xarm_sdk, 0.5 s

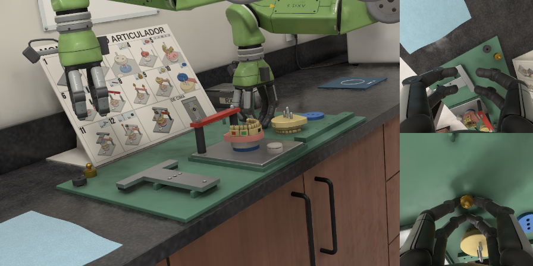R 555 -20 23, 0 0 -100, -24 -97 0, 19, tips 19 -16 146, 18 19 146, -18 5 146, -18 -6 145. L 569 421 148, 0 0 -100, 88 -48 0, 29, tips 18 23 131, 18 -22 130, -18 -22 131, -18 23 131. Base. Camera -199 929 327, 68 -68 -25, -72 -68 -13
right.set_servo_cartesian([555.4, -20.3, 22.5, 179.9, 0.0, -13.6])
right.set_gripper_position(130)
right.move_thumb(18.7, -16.3, 146.1)
right.move_index(18.4, 18.9, 146.2)
right.move_middle(-18.4, 5.4, 145.6)
right.move_ring(-18.4, -5.8, 145.5)
left.set_servo_cartesian([569.1, 420.9, 148.4, -179.9, 0.3, 61.6])
left.set_gripper_position(193)
left.move_thumb(18.4, 22.5, 130.6)
left.move_index(18.4, -22.1, 130.5)
left.move_middle(-18.4, -22.3, 130.7)
left.move_ring(-18.4, 22.6, 130.6)
base.move(0.0, 0.0, 0.0)

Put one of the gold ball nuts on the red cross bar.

right.set_servo_cartesian([548.3, -3.4, 68.9, 179.9, 0.0, -4.0])
right.set_gripper_position(30)
right.move_thumb(18.7, -8.5, 143.3)
right.move_index(18.4, 6.2, 141.4)
right.move_middle(-18.4, -5.2, 140.1)
right.move_ring(-18.4, 5.3, 140.2)
left.set_servo_cartesian([569.1, 420.8, 148.4, -179.9, 0.3, 61.6])
left.move_thumb(18.4, 22.1, 130.0)
left.move_index(18.4, -22.3, 130.6)
left.move_middle(-18.4, -22.2, 130.8)
left.move_ring(-18.4, 22.0, 130.9)
base.move(-0.1, 0.0, 0.0)
